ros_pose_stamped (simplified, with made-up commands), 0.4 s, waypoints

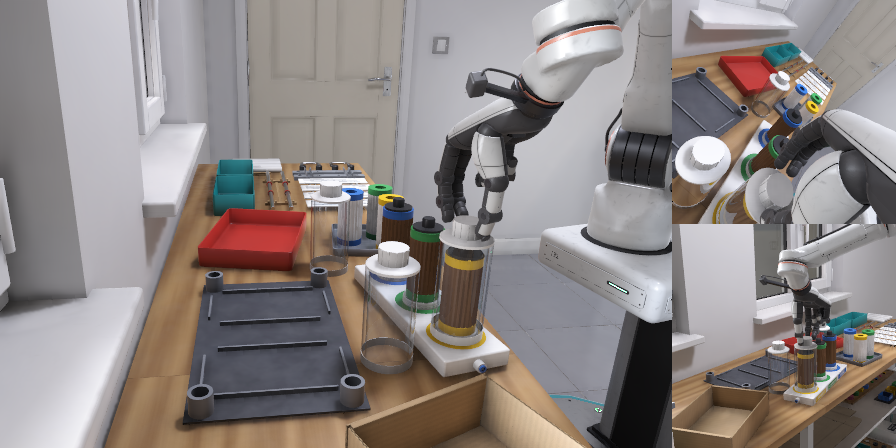R 533 115 226, 1 0 -100, -5 -100 0, 56, tips 22 28 177, 33 105 178, 9 105 178, -14 57 94, -30 56 84. Base. Camera 1004 760 484, -35 -87 -33, -93 37 3
pose: {position: {x: 0.5325, y: 0.1151, z: 0.2262}, orientation: {x: 1.000, y: -0.026, z: 0.006, w: 0.002}}
gripper: {position: 0.0562}
thumb: {thumb_x: 0.0216, thumb_y: 0.0277, thumb_z: 0.1765}
index: {index_x: 0.0332, index_y: 0.1049, index_z: 0.1781}
middle: {middle_x: 0.0087, middle_y: 0.1054, middle_z: 0.1778}
ring: {ring_x: -0.0143, ring_y: 0.0572, ring_z: 0.0939}
little: {little_x: -0.0303, little_y: 0.0559, little_z: 0.0841}
base: {forward: 0.0000, left: 0.0000, turn_left: 0.000}

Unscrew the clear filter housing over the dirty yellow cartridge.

pose: {position: {x: 0.5330, y: 0.1163, z: 0.2236}, orientation: {x: 0.906, y: -0.423, z: -0.003, w: 0.002}}
gripper: {position: 0.0559}
thumb: {thumb_x: 0.0214, thumb_y: 0.0278, thumb_z: 0.1765}
index: {index_x: 0.0332, index_y: 0.1056, index_z: 0.1781}
middle: {middle_x: 0.0087, middle_y: 0.1053, middle_z: 0.1778}
ring: {ring_x: -0.0144, ring_y: 0.0573, ring_z: 0.0941}
little: {little_x: -0.0298, little_y: 0.0559, little_z: 0.0841}
base: {forward: 0.0000, left: -0.0001, turn_left: 0.000}
